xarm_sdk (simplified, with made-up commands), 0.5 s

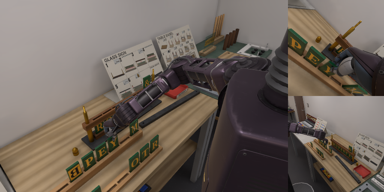R 498 -218 105, -1 0 -100, 94 -34 -1, 3, tips 13 31 105, 21 47 106, 6 48 105, -8 34 52, -17 33 47. Base. Camera 142 265 729, 32 -75 -58, -92 -38 -1
arm.set_servo_cartesian([497.7, -217.9, 105.5, -179.3, 0.1, 70.1])
arm.set_gripper_position(37)
arm.move_thumb(12.9, 31.1, 104.8)
arm.move_index(20.9, 46.8, 106.0)
arm.move_middle(5.6, 47.6, 105.2)
arm.move_ring(-8.1, 34.0, 52.1)
arm.move_little(-17.0, 32.7, 47.3)
base.move(0.0, 0.0, 0.0)

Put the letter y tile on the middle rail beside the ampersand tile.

arm.set_servo_cartesian([496.8, -250.6, 145.1, -179.3, 0.1, 70.1])
arm.set_gripper_position(0)
arm.move_thumb(13.9, 43.9, 100.2)
arm.move_index(18.8, 38.9, 103.0)
arm.move_middle(5.2, 42.8, 102.9)
arm.move_ring(-8.0, 33.9, 49.8)
arm.move_little(-17.1, 32.7, 45.1)
base.move(-0.2, -0.1, 0.0)
